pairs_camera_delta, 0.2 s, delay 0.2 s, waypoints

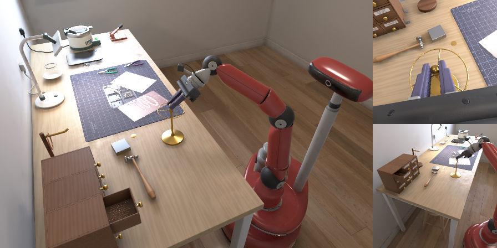R -60 -78 1068, -72 66 23, -33 -61 72, 15. Camera 822, -1 -76 -65

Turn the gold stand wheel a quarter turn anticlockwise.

position x=+0 y=+0 z=+0 rotation rx=+0.2 ry=-13.8 rz=-11.9 grip=-2
